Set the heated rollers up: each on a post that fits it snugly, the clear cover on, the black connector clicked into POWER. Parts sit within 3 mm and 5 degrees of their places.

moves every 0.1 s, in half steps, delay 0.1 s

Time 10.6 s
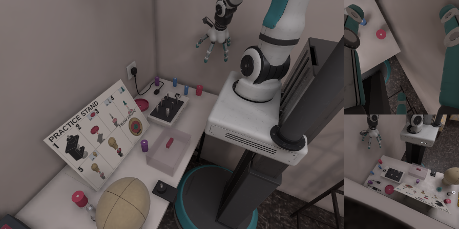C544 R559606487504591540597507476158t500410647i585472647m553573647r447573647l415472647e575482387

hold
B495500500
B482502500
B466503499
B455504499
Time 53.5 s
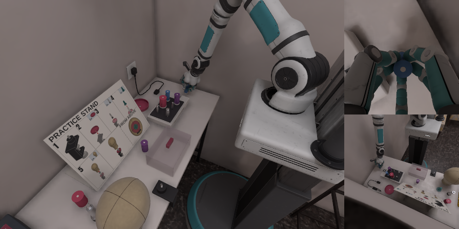C544 R529671492479591537590532470023t500483645i518494645m512517646r487518646l483494646e562521433

R483398465495494496500
R477406450492490496500
R468426431491486494500
R460448415490482493500r509488492l514506492
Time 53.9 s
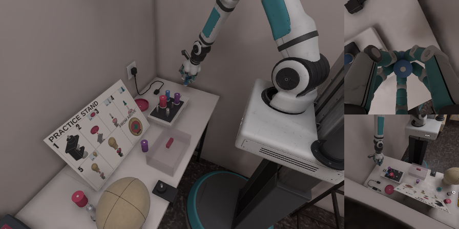C544 R525650485480592532592529474023t500483645i518494646m512517646r487517646l483494646e566505420

R456472406491480492500
R453490402492478493500
R453504402492476496500
R455508404492478496500
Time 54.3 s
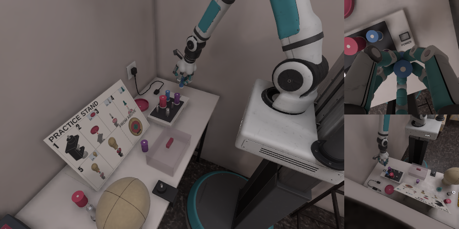C544 R516643465481595524596523486023t500483645i518494646m512517646r488518646l483494646e565499408

R461512416494480495500
R470514430496482495500
R479520453497488500500
R489522473498492501500
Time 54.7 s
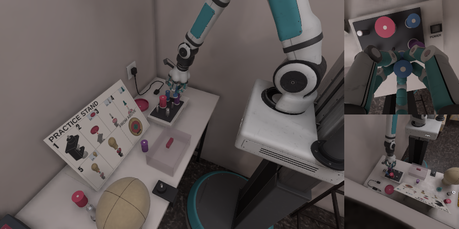C544 R507646447482597517598519500023t500483645i518494646m512517646r488518646l483494646e559498402

R499514488i489504494l514507491
R500502497
hold
hold
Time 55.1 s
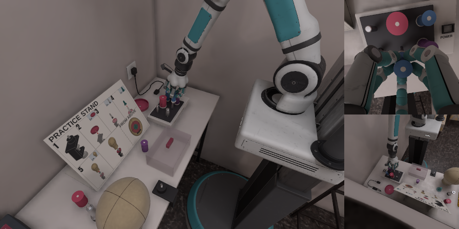C544 R505649443481597516598519503023t500483645i518494646m512517646r488518646l483495646e557500402

hold
hold
R501500502
hold
Rt500507497i489505494m490489493r509487492
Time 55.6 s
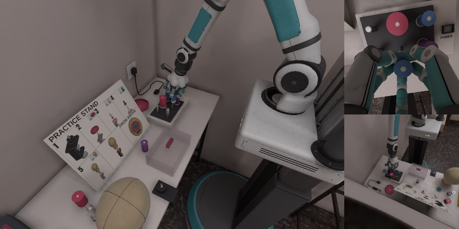C544 R505649443481597516598519504023t500483645i518494646m513517646r488518646l483495646e557500402

R503498500
hold
hold
R503500500502500503500
